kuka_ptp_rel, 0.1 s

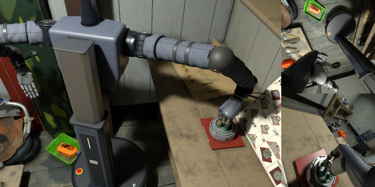R joints 60 119 -108 90 -74 83 -4, 15 -638 895, 0 0 -100, -83 56 0, 1, tips 12 34 124, 17 55 125, 7 45 65, -10 42 58, -22 41 52. L joints 75 122 -126 118 105 -82 37, 11 377 912, -63 -77 -9, -1 -11 99, 96, tips 15 12 123, 21 -106 124, 4 -106 125, -13 -107 122, -28 -104 102. Torso joints 731. Base. Camera -802 -437 1798, 70 19 -69, 25 -97 -1

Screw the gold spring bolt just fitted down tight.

R: PTP_REL {A1 -0.09, A2 0.09, A3 0.06, A4 0.14, A5 -0.14, A6 -0.02, A7 -0.13}
R: GRIP(0.0)
R: SET_thumb({thumb_x -4.1, thumb_y -8.8, thumb_z 4.4})
R: SET_index({index_x -1.4, index_y 7.5, index_z 4.0})
